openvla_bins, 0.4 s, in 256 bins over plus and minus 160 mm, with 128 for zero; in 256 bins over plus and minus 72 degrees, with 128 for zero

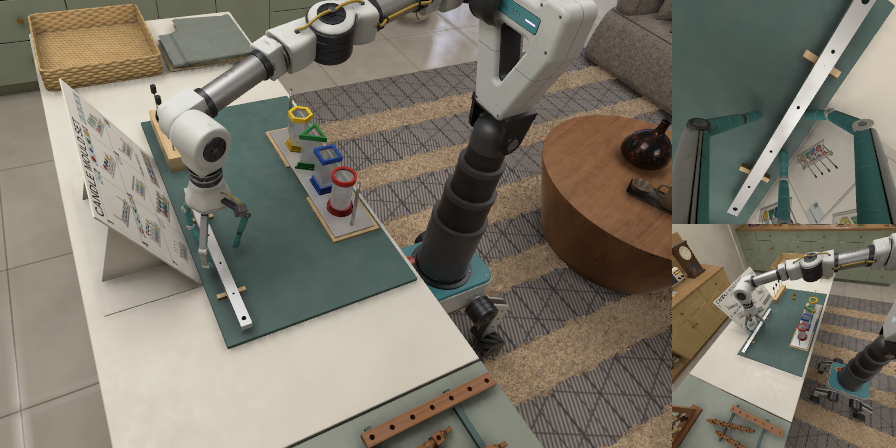R -258 53 1083, -10 68 73, -89 26 -37, 76, tips 0 -44 199, 39 22 200, -38 22 200. Base. Camera 1664, 10 -68 -73

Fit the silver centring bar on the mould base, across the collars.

128 128 128 128 128 128 95 128 133 128 124 126 128 132 126 128 128 128 128
